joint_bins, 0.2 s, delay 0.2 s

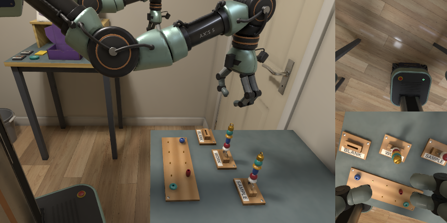R joints 38 28 72 23 -112 81, 571 -449 216, 0 0 -100, -1 -100 0, 40, tips 0 -29 130, 12 28 131, -12 28 131. L joints 52 0 53 0 -105 90, 657 237 208, 0 0 -100, 0 -100 0, 126, tips 0 75 145, 12 -74 147, -12 -74 147. Torso joints 864. Base. Camera 154 -836 502, 42 74 -52, 88 -46 4

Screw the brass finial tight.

done
